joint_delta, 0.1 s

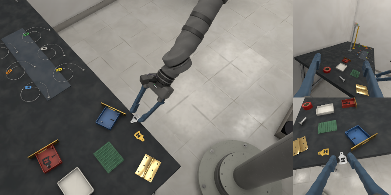R joints 88 27 -123 88 -132 19 41, 654 -29 26, 47 51 -72, 74 -68 0, 34. L joints 36 99 -68 137 119 42 119, 506 362 273, 97 -24 -7, -24 -97 -1, 124. Camera 582 325 799, 6 -48 -87, -99 -12 0

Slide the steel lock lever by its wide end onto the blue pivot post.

R487498505491492498500500
